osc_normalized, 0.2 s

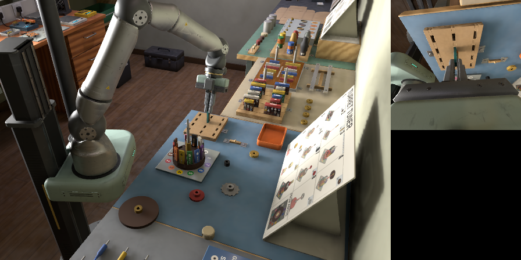R 424 196 69, -13 -35 -93, 94 -34 0, 5. Base. Camera 433 -862 703, -5 82 -57, 100 5 -1

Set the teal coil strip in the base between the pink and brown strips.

[-0.023, -0.046, 0.105, -0.001, 0.001, -0.013, 1.00, 0.000, 0.000, 0.000]
